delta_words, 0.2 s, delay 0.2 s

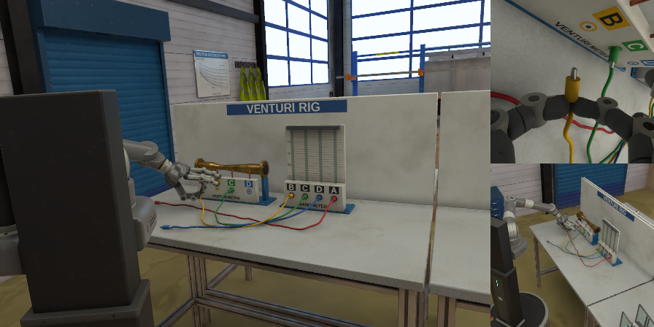R -206 416 1491, 72 68 16, 70 -69 -21, 1, tips 0 -15 158, 30 91 178, 0 9 159, -30 90 178. Base. Camera 479, -1 20 98, 100 6 0

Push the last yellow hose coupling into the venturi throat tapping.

R left 40 down 5 near 37 tipnear 3 ccw 12 tipleft 11 close 1t500517489i500503499m500473481r500504498 B500500500
